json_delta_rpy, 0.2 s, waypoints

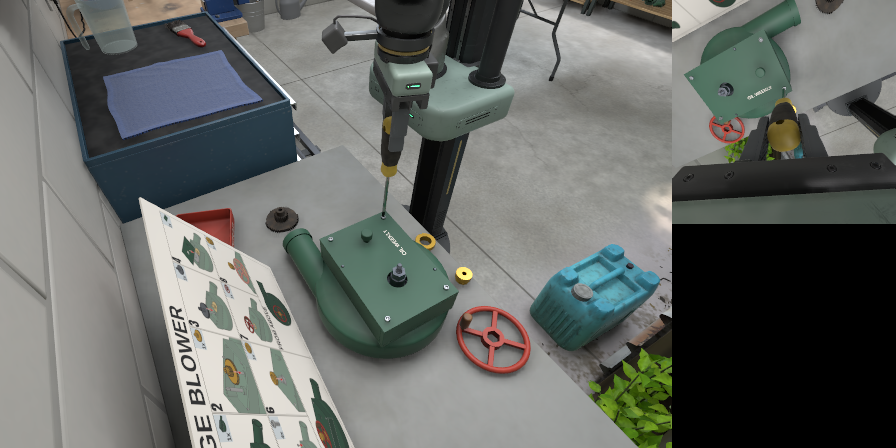R 395 377 293, 1 0 -100, -36 -93 0, 32. Camera 704 757 629, -32 -59 -74, -87 50 -2

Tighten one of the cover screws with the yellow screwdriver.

{"arm": {"position": {"x": -0.8, "y": -0.6, "z": 1.0}, "rotation": {"roll": 0.5, "pitch": 0.1, "yaw": 28.5}, "grip": 0.00}}
